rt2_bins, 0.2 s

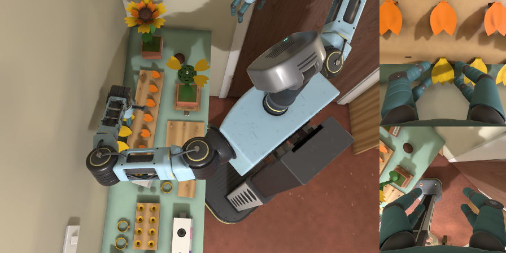R 397 -245 353, 1 0 -100, -1 -100 0, 74, tips 19 -45 131, 19 45 131, -19 45 131, -19 -45 131. L 462 296 38, 5 6 -100, -70 71 1, 44, tips 19 30 131, 19 -30 131, -19 -30 131, -19 30 131. Base. Camera -40 367 1284, 23 -19 -95, -62 -78 0

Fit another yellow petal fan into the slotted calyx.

0 128 128 128 128 128 128 84 128 128 128 128 128 128 128 128 128 128 128 128 128 128 128 128 128 128 174 128 124 128 128 132 128 128 132 128 128 125 128 128 128 128
